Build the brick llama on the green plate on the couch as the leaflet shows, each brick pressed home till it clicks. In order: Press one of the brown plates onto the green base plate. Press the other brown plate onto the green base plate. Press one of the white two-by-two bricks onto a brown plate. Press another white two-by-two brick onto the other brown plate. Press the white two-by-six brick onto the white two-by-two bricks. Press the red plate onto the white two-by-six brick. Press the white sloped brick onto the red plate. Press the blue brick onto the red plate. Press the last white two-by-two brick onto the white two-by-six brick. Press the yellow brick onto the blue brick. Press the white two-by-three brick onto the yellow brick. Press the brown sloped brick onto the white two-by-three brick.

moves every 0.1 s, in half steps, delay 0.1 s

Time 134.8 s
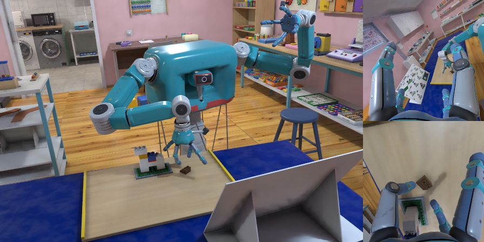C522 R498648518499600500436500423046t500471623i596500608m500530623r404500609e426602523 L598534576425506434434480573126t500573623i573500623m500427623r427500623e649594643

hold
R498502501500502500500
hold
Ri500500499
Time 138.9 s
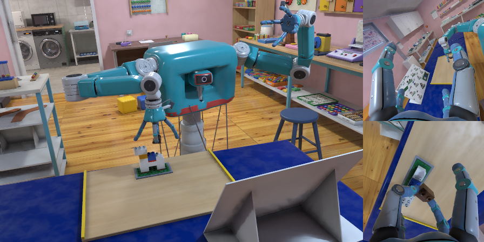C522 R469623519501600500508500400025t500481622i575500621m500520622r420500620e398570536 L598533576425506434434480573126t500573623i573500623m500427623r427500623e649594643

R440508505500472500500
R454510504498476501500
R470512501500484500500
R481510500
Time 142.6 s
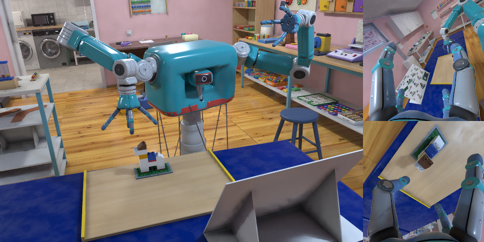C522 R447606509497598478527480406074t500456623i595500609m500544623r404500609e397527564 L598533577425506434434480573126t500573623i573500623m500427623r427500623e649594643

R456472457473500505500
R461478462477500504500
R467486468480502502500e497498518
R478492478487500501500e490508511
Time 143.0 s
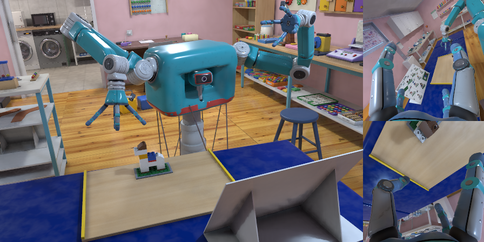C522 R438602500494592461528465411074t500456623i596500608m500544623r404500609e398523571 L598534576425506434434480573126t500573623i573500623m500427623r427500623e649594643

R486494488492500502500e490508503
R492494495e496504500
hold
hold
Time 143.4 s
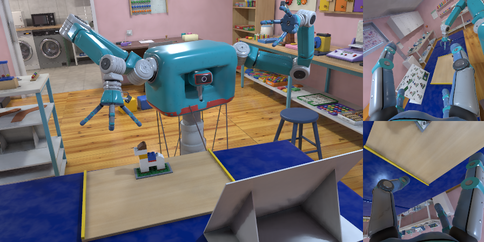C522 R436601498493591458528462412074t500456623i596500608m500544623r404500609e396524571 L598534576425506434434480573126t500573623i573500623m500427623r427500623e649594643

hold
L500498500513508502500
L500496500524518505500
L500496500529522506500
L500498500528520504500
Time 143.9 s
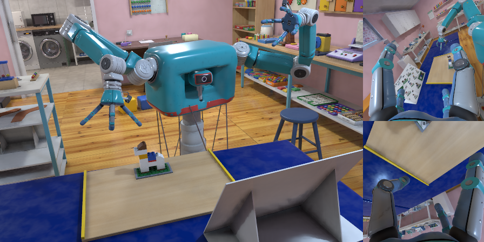C522 R436601498493591458528462412074t500456623i596500608m500544623r404500609e397524571 L598533576420512442441470575126t500573623i573500623m500427623r427500623e649590640

L498496501516512504500
L498496501505504501500
hold
hold
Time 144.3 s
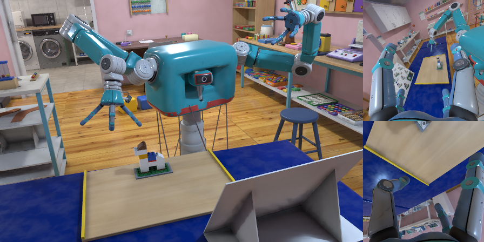C522 R436601498493591458528462412074t500456623i596500608m500544623r404500609e397524571 L598533577415516450448461576126t500573623i573500623m500427623r427500623e649587638

hold
hold
hold
hold
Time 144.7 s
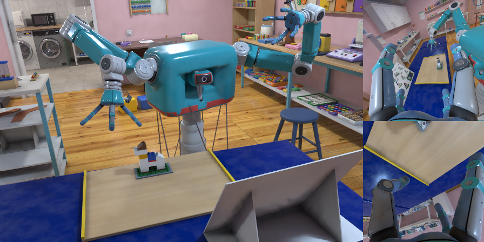C522 R436601498493591458528462412074t500456623i596500608m500544623r404500609e397524571 L598533576415516450448461576126t500573623i573500623m500427623r427500623e649587638

hold
hold
hold
hold
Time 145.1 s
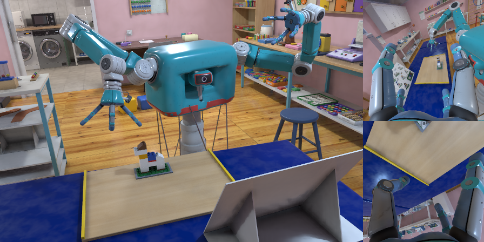C522 R436601498493591458528462412074t500456623i596500608m500544623r404500609e397524571 L598533576415516449448461576126t500573623i573500623m500427623r427500623e649587638

done
